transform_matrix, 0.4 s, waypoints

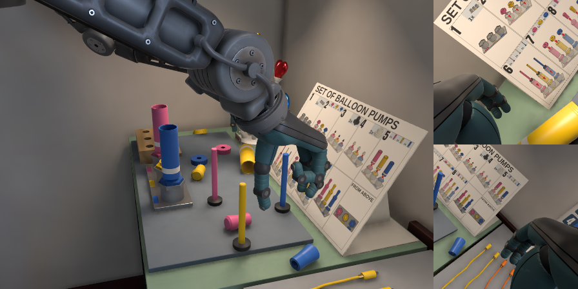R 464 -488 1015, 0 -1 -100, 97 26 0, 59, tips 15 10 124, 24 84 125, 6 84 125, -10 40 66. L 628 113 884, 4 16 -99, -95 30 1, 63, tips 15 -8 125, 24 -86 126, 6 -86 125, -10 -40 66. Base. Camera 246 -913 1285, 25 89 -38, 96 -27 -1
right matrix: -0.256 0.967 0.004 0.464 0.967 0.256 -0.010 -0.488 -0.011 0.001 -1.000 1.015; gripper: 0.059; thumb: 0.015 0.010 0.124; index: 0.024 0.084 0.125; middle: 0.006 0.084 0.125; ring: -0.010 0.040 0.066
left matrix: -0.301 -0.953 0.044 0.628 -0.940 0.304 0.157 0.113 -0.163 0.006 -0.987 0.884; gripper: 0.063; thumb: 0.015 -0.008 0.125; index: 0.024 -0.086 0.126; middle: 0.006 -0.086 0.125; ring: -0.010 -0.040 0.066
base: 0.000 0.000 0.000

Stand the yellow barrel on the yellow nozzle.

right matrix: -0.256 0.967 0.003 0.464 0.967 0.256 -0.010 -0.488 -0.011 0.001 -1.000 1.015; thumb: 0.015 0.009 0.124
left matrix: -0.301 -0.952 0.046 0.627 -0.940 0.305 0.153 0.112 -0.159 0.003 -0.987 0.873; gripper: 0.062; thumb: 0.015 -0.009 0.125; index: 0.024 -0.085 0.125; middle: 0.006 -0.085 0.125
